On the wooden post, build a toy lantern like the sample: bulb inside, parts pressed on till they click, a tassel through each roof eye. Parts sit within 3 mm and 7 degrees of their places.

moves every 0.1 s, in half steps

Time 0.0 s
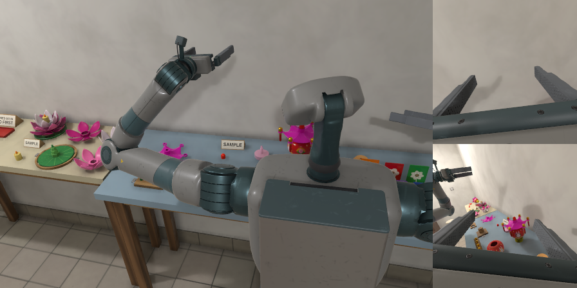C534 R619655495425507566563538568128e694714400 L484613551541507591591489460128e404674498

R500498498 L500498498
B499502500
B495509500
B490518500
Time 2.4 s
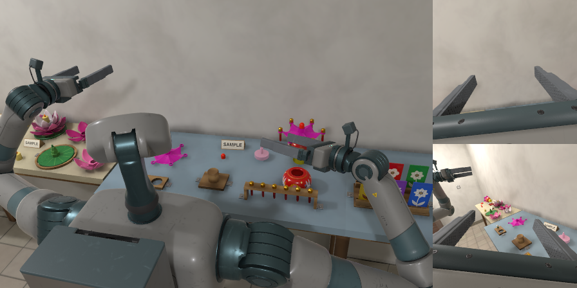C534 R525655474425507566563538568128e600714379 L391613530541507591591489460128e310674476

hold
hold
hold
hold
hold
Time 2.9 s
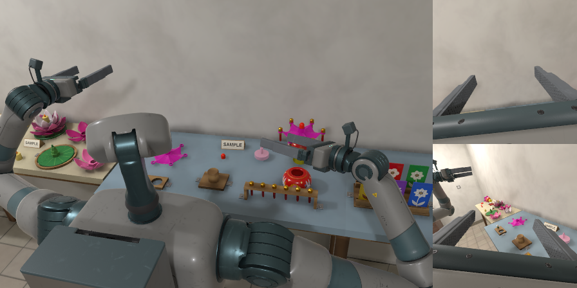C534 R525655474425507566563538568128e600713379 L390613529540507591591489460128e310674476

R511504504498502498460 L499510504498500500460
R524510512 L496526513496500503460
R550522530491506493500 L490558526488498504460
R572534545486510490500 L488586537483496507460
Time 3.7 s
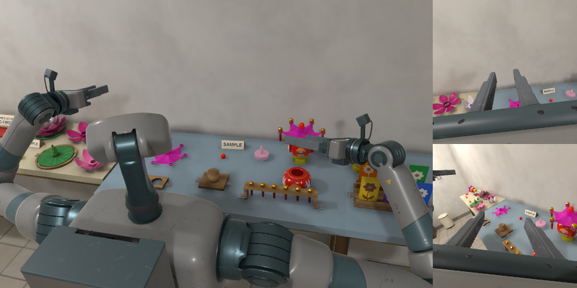C534 R544664487434524571573540555088e605705378 L389637538537527589593489465038e308682471

R610554563467528475500 L513646496454492518500
R607554559465528475500 L518640487454492518500
R603552556467528475500 L523634478454492518500
R600552554468528477500 L526630475454492518500e521484531
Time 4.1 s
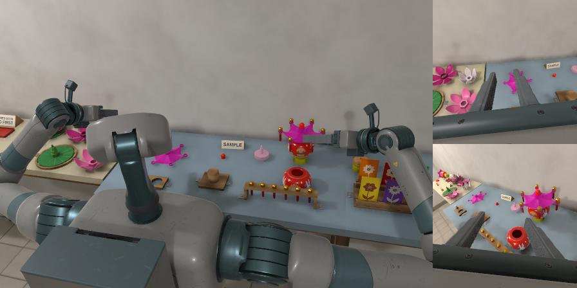C534 R562674497449545573585538536088e610693380 L392661537529551581596490472038e311684473

R596552553468528477500 L526630471454492518500e516468526
R596552551466528477500 L526630471455492520500e510468525
R594554551465526475500 L526634471454494518500e523480529
R594554551465526475500 L526638473454494518500e528490532
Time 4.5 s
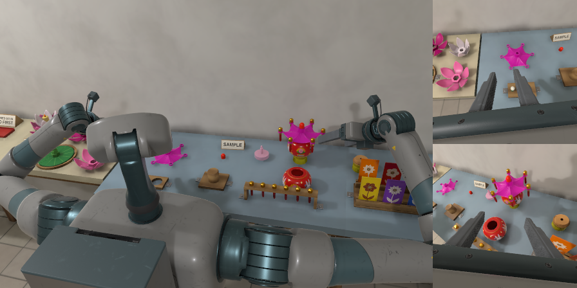C534 R578683506466564569593532516088e611687390 L396682533519573566598494479038e313679478

R592558553467526475500 L527640479456494516500e534506533
R592560553467528475500 L526640487460494515500e534510531
R592564555467528475500 L522634498466494514500e533522527
R593570557467526475500 L516622510473496511500
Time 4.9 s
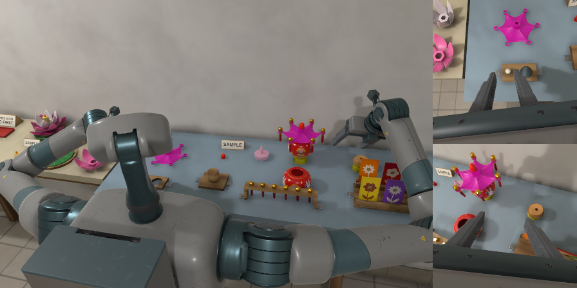C534 R593693515485580559598520497088e608685404 L401705531510587548599498483038e318681483

R591578560468526477500 L511594514481498507500
R587586558470524479500 L504566513
R574590556474520480500 L503536508
R559590551481516483500
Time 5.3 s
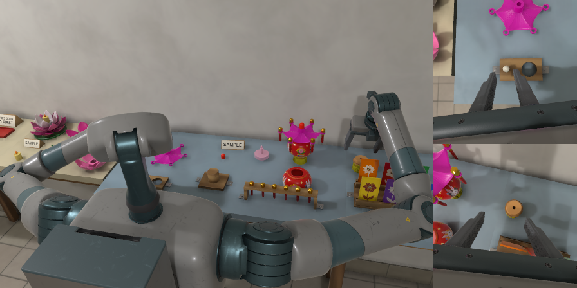C534 R608706525502590545598507482088e604683418 L402719533506591540599500484038e321685484

R537576538488512488500 L500504500500500500500
R519556527
R507532515497504496500
hold
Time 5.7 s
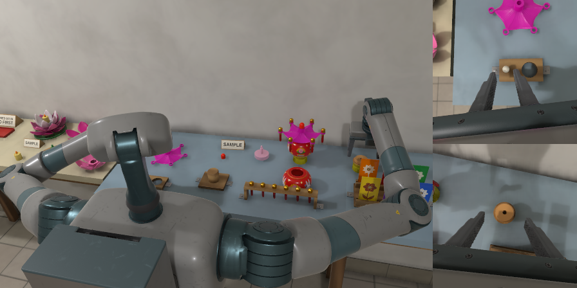C534 R613717531509592539597501476088e600685425 L402720534506591540599500484038e321686484

R498504502500500498500
hold
R498498498
hold
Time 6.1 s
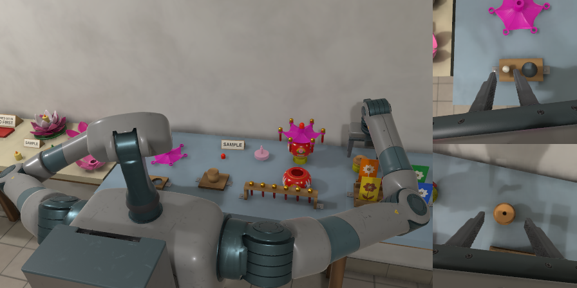C534 R613718531509592539597500476088e600685425 L402720534506591540599500484038e321686484

hold
hold
R499496496 L499496496
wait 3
L498498498
hold
hold
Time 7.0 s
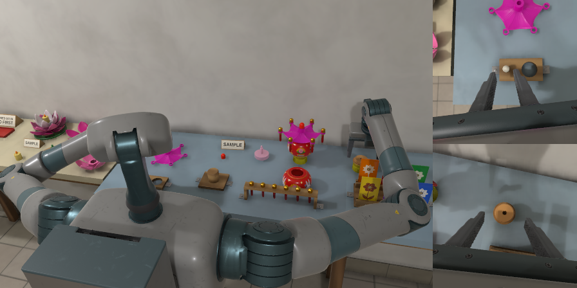C534 R613718531509592539597500476088e600685425 L402719533506591540599500484038e321685484

R498504500 L503504504
R499514504 L505512507
R500532512 L506522513
R503548518 L507530515
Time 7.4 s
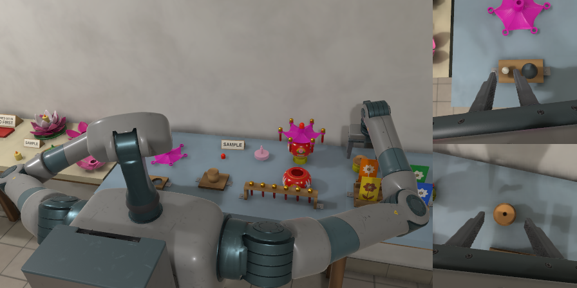C534 R613721532509592539597500476088e599686425 L403722535506592540599500484038e322686484

R504556522 L505538519
R506554521 L505542519
R503544518 L503540516
R502534514 L502530512
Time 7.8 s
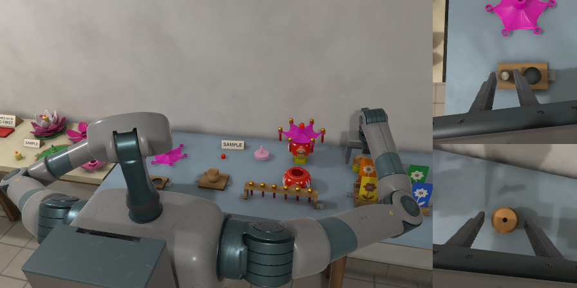C534 R613729536509592538597500476088e597689428 L404728538506592540599500484038e323690484

L501518506
hold
R500500500
hold
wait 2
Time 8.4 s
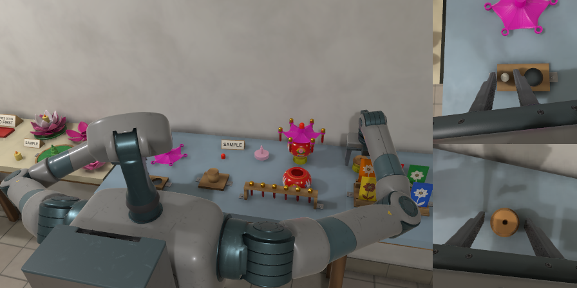C534 R614731536509592539597500476088e596690428 L404730539506591540599500484038e323691483

R500496498500500500460
R500496498500500500460
R500496498500500500460
R498498498500500500490
R498490498500500500490
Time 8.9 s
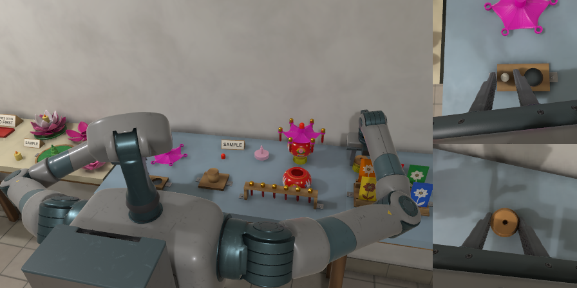C534 R614731536509592538597500476056e596690428 L404730539506591540599500484038e323691483

R497478496500500500490
R488458488
R471438474502498500500
R447424460500496500500
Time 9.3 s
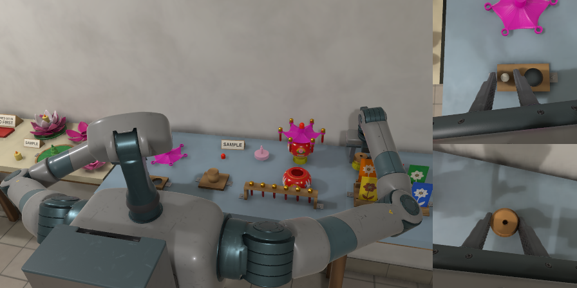C534 R612726535510592539597500477056e598689428 L404730539506591540599500484038e323691483

R422418446500494500500e516492475
R403420439
R390428435498494502500
R382434439498492502500
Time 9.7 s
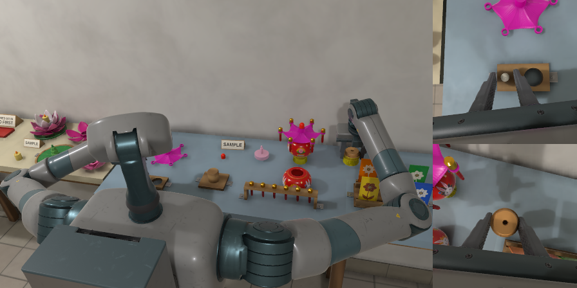C534 R598713526509591540598499479056e601687423 L404730539506591540599500484038e323691483

R377442442498490502500
R371448447498490500500e501482508
R366452452498490500500e506462509
R361458456498490502500e505448517
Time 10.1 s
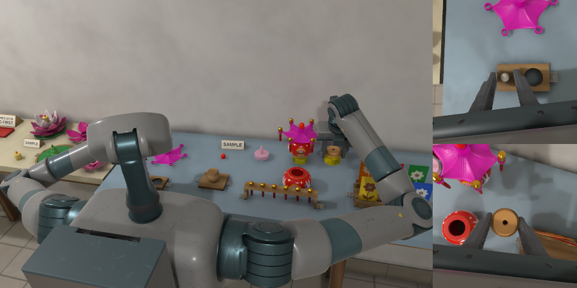C534 R578705518507591540599499484056e602685422 L404730539506591540599500484038e323691483

R358464463498490502500e502442524
R355472470498490502500e491450540
R354476478498488502500e482452552
R351480484500488502500e472450563
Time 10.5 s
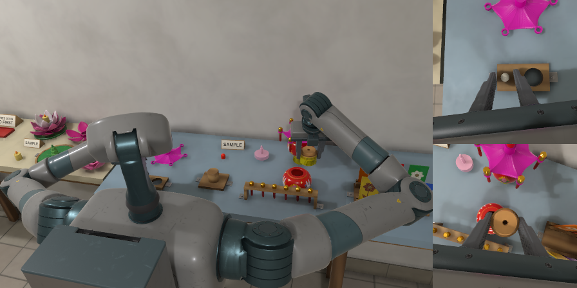C534 R555700512505592540599499490056e601676427 L404730539506591540599500484038e323691483

R352484490500488502500e462452573
R350490499500488502500e453460581
R351496505498490502500e442456589
R352502513498490500500e433468594
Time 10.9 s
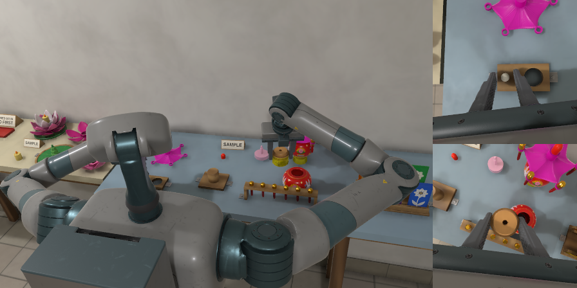C534 R531698512502592540600500496056e594668440 L404730539506591540599500484038e323691483

R355508518500490500500e421478596
R356514526500490500500
R360518534500490502500
R363524539500490502500
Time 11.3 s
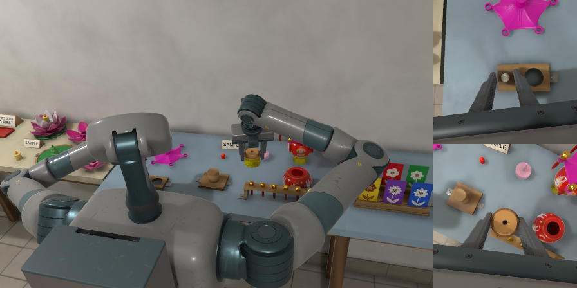C534 R508700516500592539600499501056e580666455 L404730539506591540599500484038e323691483

R366528545502492502500
R371536550502492500500
R375542555502494500500
R392546555502494500500
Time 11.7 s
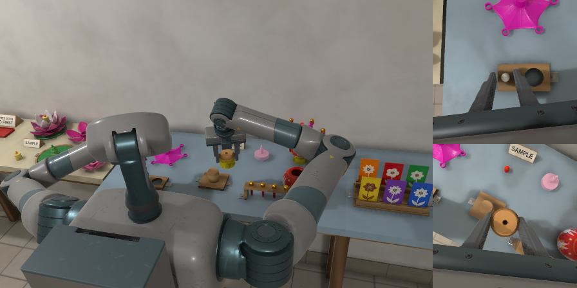C534 R486706524498592539600499505056e563668468 L404730539506591540599500484038e323691483

R413548549
R443544536502496502500
R469534519
R489522508
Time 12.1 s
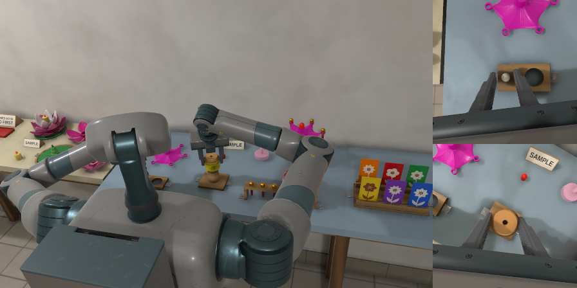C534 R474713531497592539600500508056e552672473 L404730539506591540599500484038e323691483

hold
hold
R502500498
hold
hold
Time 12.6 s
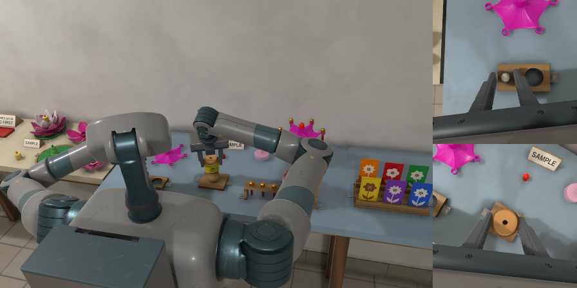C534 R474715531497592540600500508056e552673473 L404730539506591540599500484038e323691483

hold
hold
R504498497
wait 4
R500506498
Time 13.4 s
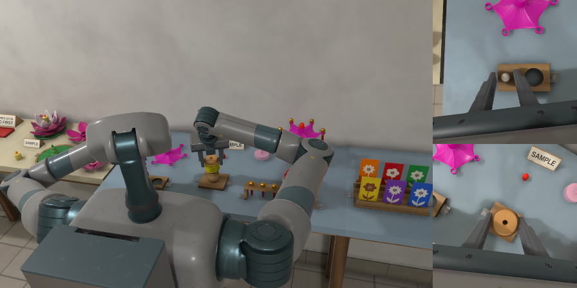C534 R474715531497592540600500508056e552673473 L404730539506591540599500484038e323691483

R500514498
R500520500
R502524500
R502534498
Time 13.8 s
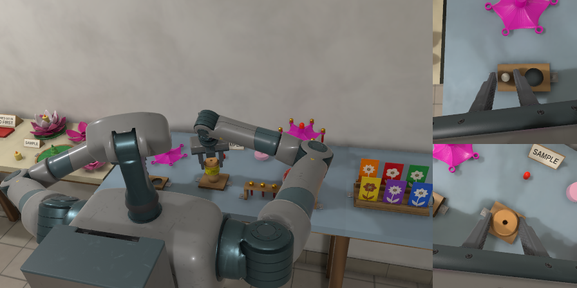C534 R474719532497592540600500508056e552675473 L404730539506591540599500484038e323691483

R502546498
R499548496
R500538498
R502520498
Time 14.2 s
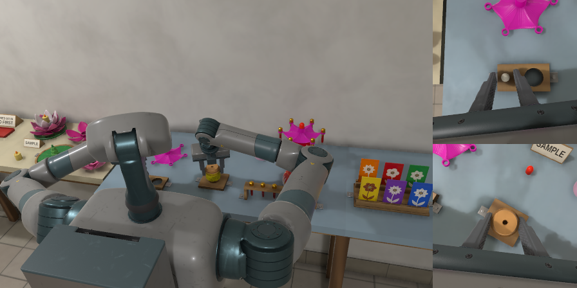C534 R474726532497592540600500508056e553680472 L404730539506591540599500484038e323691483

hold
hold
hold
R500498498500500500540 L502498498500498500462
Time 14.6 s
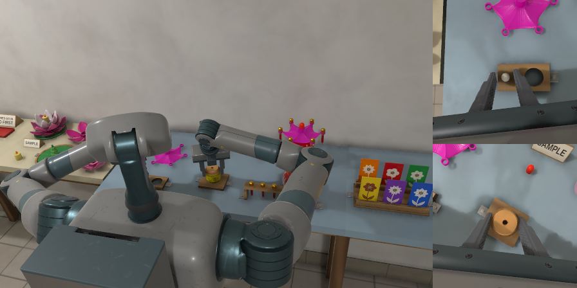C534 R474726532497592540600500508057e553680472 L404730539506591540599500484038e323691483

R500498498500500500540
R500498498500500500540
R502498498500500500532
hold
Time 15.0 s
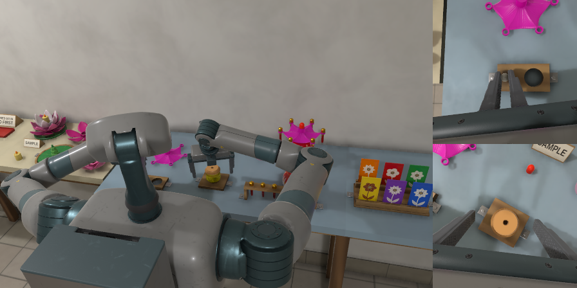C534 R474726531497592540600500508128e553680472 L404730539506591540599500485016e323691484

hold
L500494498
L500484498
R501494496 L502468500
R501484492 L512442498500502500500
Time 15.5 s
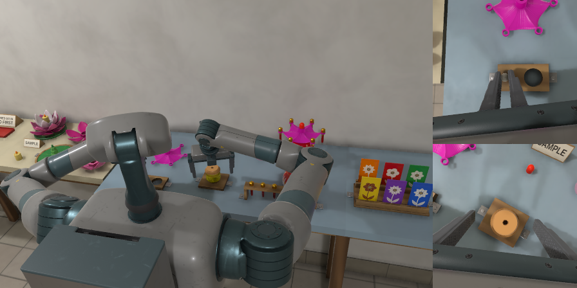C534 R474726531497592540600500508128e553680472 L404729539506591540599500485016e323690484

R502470486 L526420496500506502500
R502448475 L553406491500510500500e545454551
R507428466 L579404489500514500500e562440565
R518416461500502500500 L603412487500516500500e569418572
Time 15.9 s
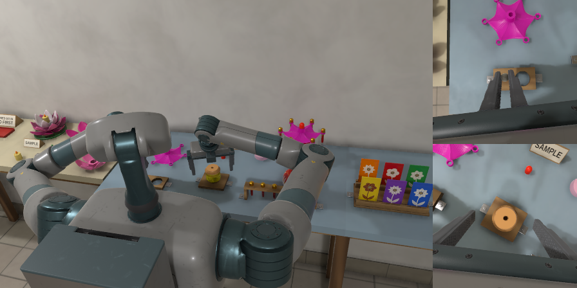C534 R474720529497592540600500508128e554677472 L410715538508591540598500481016e329684491

R535414458500504500500 L617422484500518500500e579410572
R564420457500508500500e553448479 L627436483500520500500e592426568
R590428455500512500500e579430460 L633448482500522500500e598436563
R612440455500514500500e598434445 L639462481500524500500e609448557
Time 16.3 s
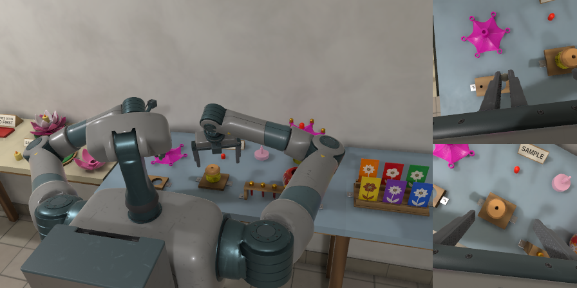C534 R482707522498591540600500504128e561668469 L430704536512592538595500470016e343671502

R624454455500516500500 L641472480500522500500e614460552
R631468458500516500500 L643484480502522500500e617478545
R633480461500518500500 L643496480502520498500
R636492465502518500500 L641510480502520498500
